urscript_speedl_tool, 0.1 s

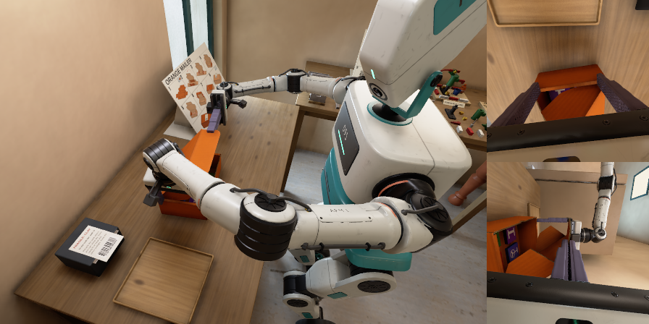R -78 547 687, -13 1 -99, -10 -100 1, 2. L -155 659 470, 3 98 21, -99 0 13, 116. Base. Camera 1547, 4 71 71, 100 -6 0

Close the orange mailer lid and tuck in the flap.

speedl(in_tool([0.000, 0.000, 0.000, 0.00, 0.00, 0.00]), a=5) # right
rq_move(199) # right
speedl(in_tool([0.000, 0.000, 0.000, 0.00, 0.00, 0.00]), a=5) # left
rq_move(23) # left
set_base([0.000, 0.000, 0.00])
